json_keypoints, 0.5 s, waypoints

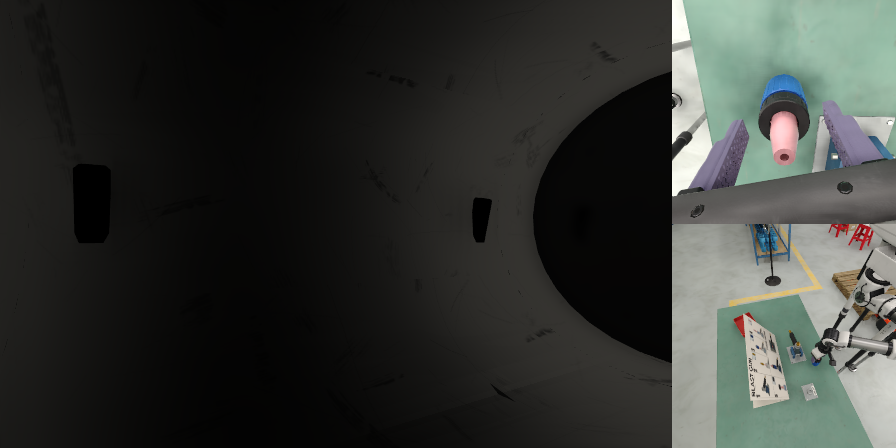R 540 144 82, 0 -1 -100, 99 16 0, 68. Base. Camera 218 242 373, 80 -47 -37, -49 -87 6
{"arm": {"points": [539.8, 145.5, 201.8, 497.1, 137.3, 81.7, 583.5, 151.2, 81.9]}, "base": [0.0, 0.0, 0.000]}

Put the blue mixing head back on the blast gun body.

{"arm": {"points": [538.4, 145.4, 166.4, 495.9, 137.3, 46.2, 582.4, 151.3, 46.6]}}
